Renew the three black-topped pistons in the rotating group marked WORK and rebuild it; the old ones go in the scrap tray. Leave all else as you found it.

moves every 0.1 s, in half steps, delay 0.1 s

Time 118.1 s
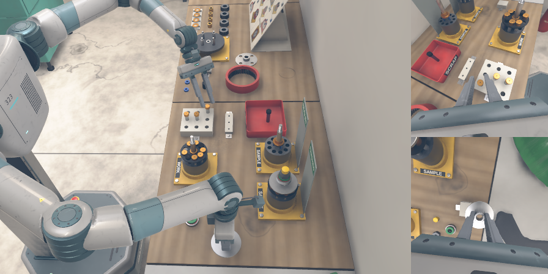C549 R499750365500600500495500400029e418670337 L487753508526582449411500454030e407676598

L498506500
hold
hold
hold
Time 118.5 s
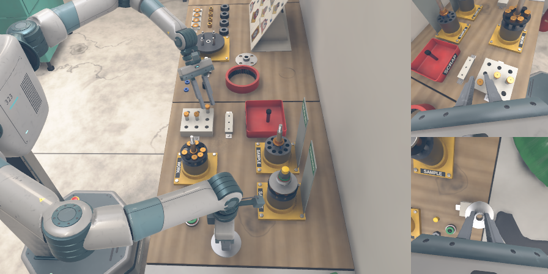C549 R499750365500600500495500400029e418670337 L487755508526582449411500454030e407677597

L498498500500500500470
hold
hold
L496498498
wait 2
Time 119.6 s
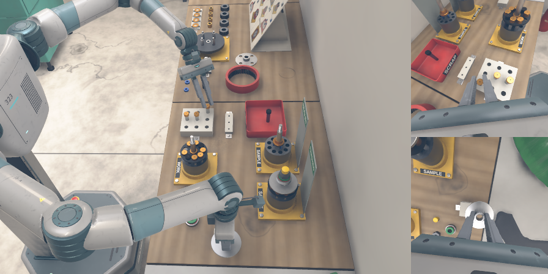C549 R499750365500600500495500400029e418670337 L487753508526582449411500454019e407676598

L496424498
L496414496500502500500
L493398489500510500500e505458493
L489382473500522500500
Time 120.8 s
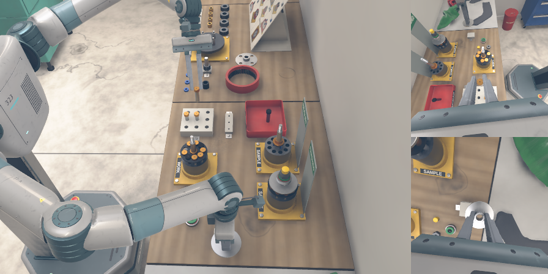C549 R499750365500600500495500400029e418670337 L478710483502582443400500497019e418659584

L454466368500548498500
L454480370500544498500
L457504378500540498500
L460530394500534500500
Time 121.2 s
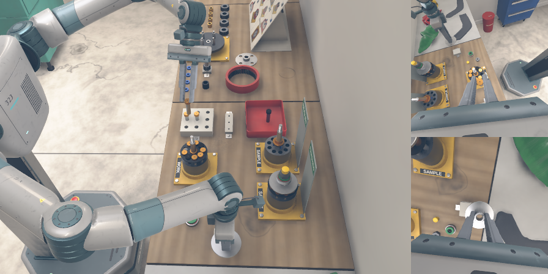C549 R499750364500600500495500400029e418670337 L471704461486582445403500525019e429656567

L472556429498522500500
L486572465e519544470
L493582493e511546489
L496582502e506542497
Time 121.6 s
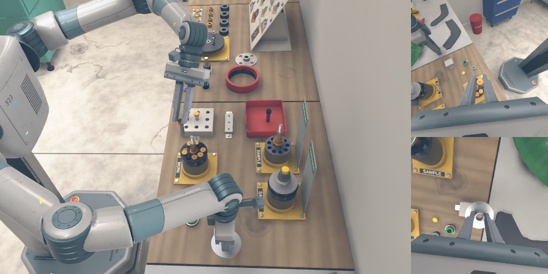C549 R499750364500600500495500400029e418670337 L466712447477582448408500540019e436661555

L496578504e504544500
L498570502
L498546502
hold
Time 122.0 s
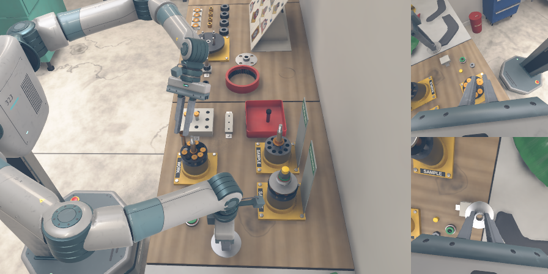C549 R499750364500600500495500400029e418670337 L466725447477582447408500540019e436668555

hold
hold
hold
hold
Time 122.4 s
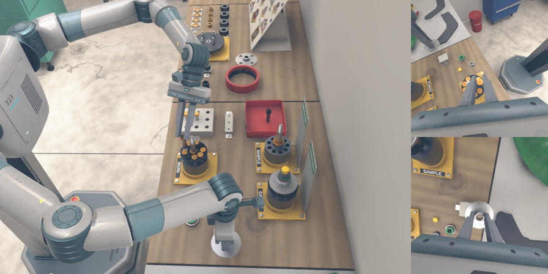C549 R499750364500600500495500400029e418670337 L466729447477582447408500540019e436669556

hold
hold
L496498502
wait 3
L498498500
L498500500
L498504500
L498510500
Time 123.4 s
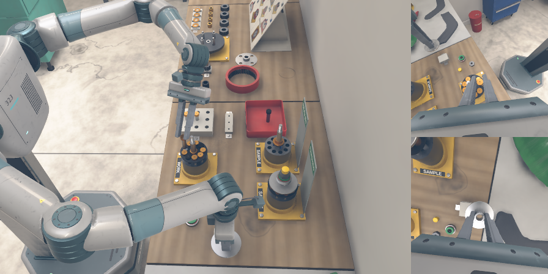C549 R499750364500600500495500400029e418670337 L466729447477582447408500540019e436670556

L498520502
L498530502
L498536502
L496540502
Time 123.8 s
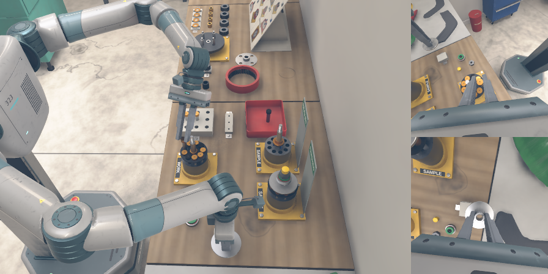C549 R499750364500600500495500400029e418670337 L466733447477582447408500540019e436671555

L496538500
L496536500
L496536500
L496538500
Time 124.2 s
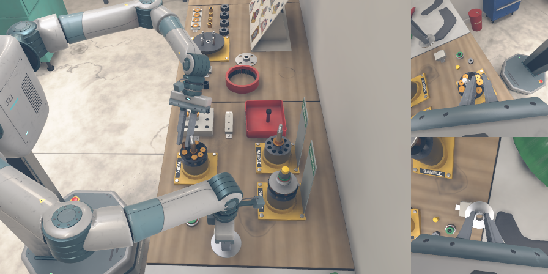C549 R499750364500600500495500400029e418670337 L466739447478582447408501539019e436675555

L496540500
L496536498
hold
hold
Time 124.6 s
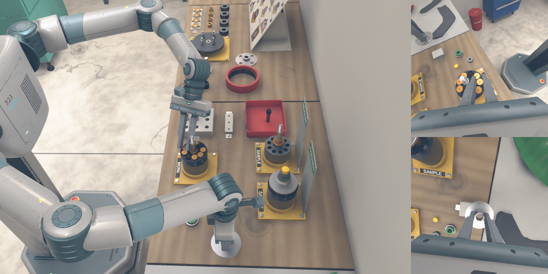C549 R499750364500600500495500400029e418670337 L466743447478581446408501540019e436678555

L496508502
L498500504
L498498504
hold
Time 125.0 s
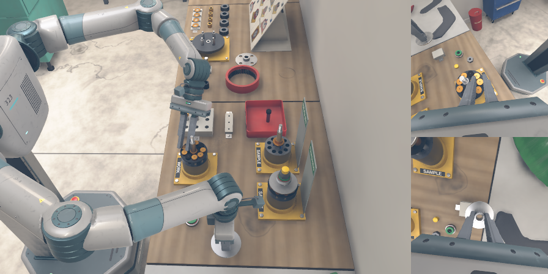C549 R499750364500600500495500400029e418670337 L466743447478581447408501540019e436678555

hold
L496498504502500500510
L496498504502500500505
hold
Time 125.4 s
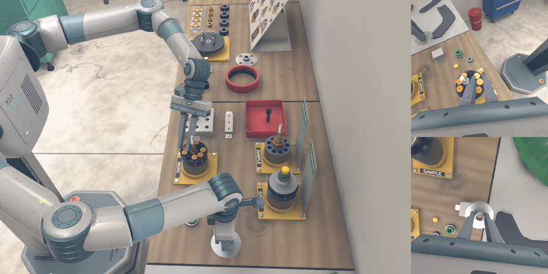C549 R499750364500600500495500400029e418670337 L465743447477582447408500540028e436678555

hold
L498496500
L498486500
L496474500
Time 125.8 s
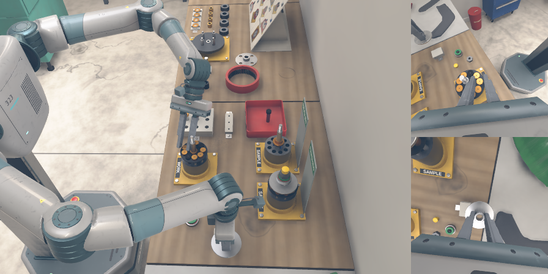C549 R499750364500600500495500400029e418670337 L466743447477582448408500540024e436678555

L492458503
L488444505e500470504
Re507502509 L490434505e498462502
L492428503e498460502
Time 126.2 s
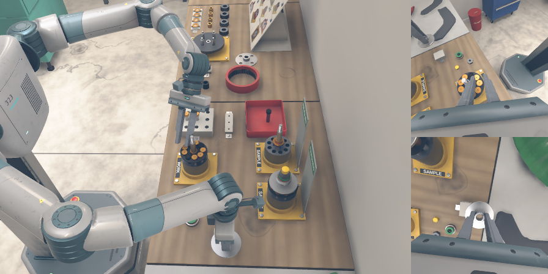C549 R499750364500600500495500400029e418670337 L465736447477582448408500540024e436675556

L496428502e501464494
L500428502500496500500e500464496
L517440504500472500500e491460513
L533454505500442500500
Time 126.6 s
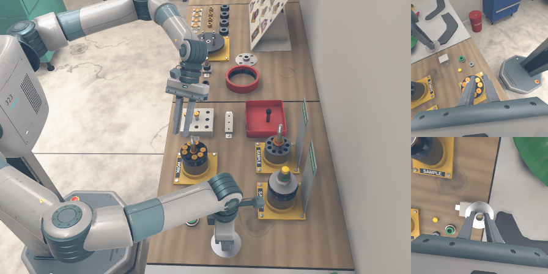C549 R499750364500600500495500400029e418670337 L465724447478582447408500538024e436668556

L545470509500420500500
L549484511498412500500
L549492509498412500500
L549500507498412500500e486424498
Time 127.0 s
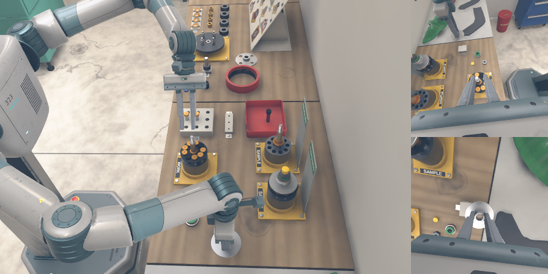C549 R499750364500600500495500400029e418670337 L473720449503582443400500495024e432659562

L547506507498414500500e491418477
L545516507500418498500e500438466
L535542506500438498500e512486464
L521574504500464500500
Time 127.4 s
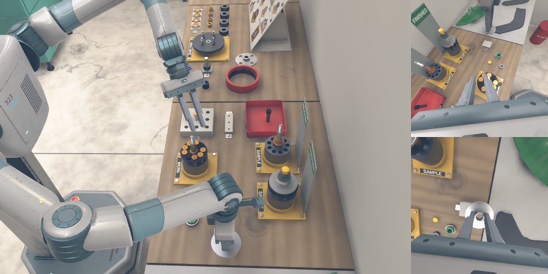C549 R499750364500600500495500400029e418670337 L481722449529582451414500449024e430646560

L506594503
L500596504
L498568504
L496536502
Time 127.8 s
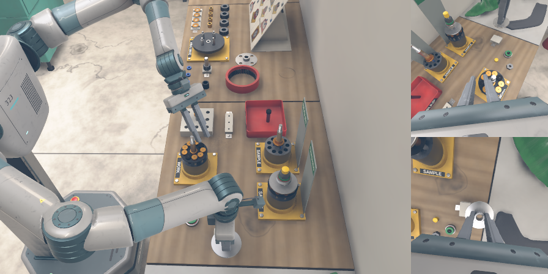C549 R499750364500600500495500400029e418670337 L483736450534582454420500441024e433652557

hold
hold
hold
hold
L492504497500498500500
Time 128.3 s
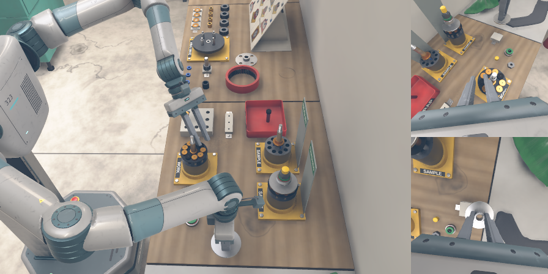C549 R499750364500600500495500400029e418670337 L483739450534582454419500441024e434656557

L487508493
L487516493e507512489
L492520497e505512493
L496518500e505514493
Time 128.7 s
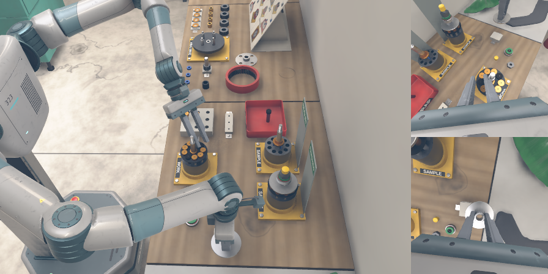C549 R499750364500600500495500400029e418670337 L482741449534582454420500440024e434657556

Le504510496
hold
hold
L496502500500500500500
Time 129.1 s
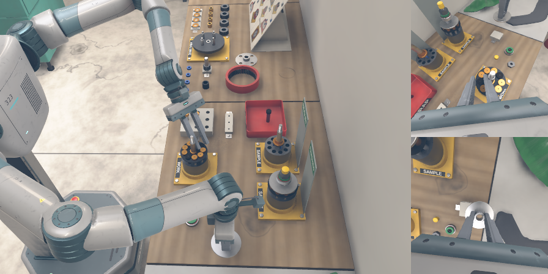C549 R499750364500600500495500400029e418670337 L482743449534582454420500440024e435658556

L496502500500500500476
hold
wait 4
L496488502
L496474502
